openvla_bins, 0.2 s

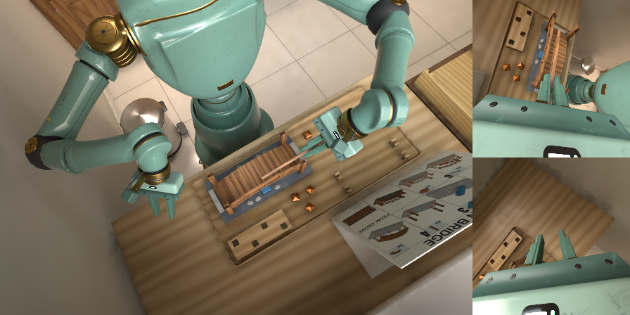R -182 137 737, 0 79 61, -98 -12 17, 30. L 178 -17 730, -52 38 76, -53 -85 6, 6. Base. Camera 923, -11 -32 -94

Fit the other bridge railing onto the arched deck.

128 128 128 128 128 128 69 92 128 131 137 125 128 0 128 128 128
